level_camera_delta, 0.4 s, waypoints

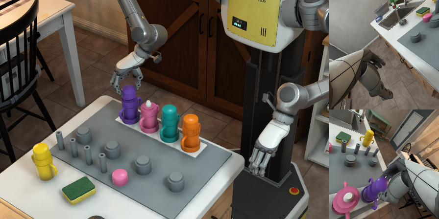R -170 1210 1616, 0 100 0, -98 0 -20, 43, tips 14 22 134, 27 80 136, 7 80 135, -11 47 60. L 276 1236 1250, 0 100 0, 63 0 78, 84, tips 10 -1 134, 25 -101 135, 7 -101 135, -11 -101 132. Base. Camera 1366, -2 63 78, 100 3 0

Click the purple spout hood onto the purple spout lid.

R501502502500500500485t506552476i496470491m499472489r500499500 L501499501500500500499t500500500i500500500m500500500r500500500 B500500500
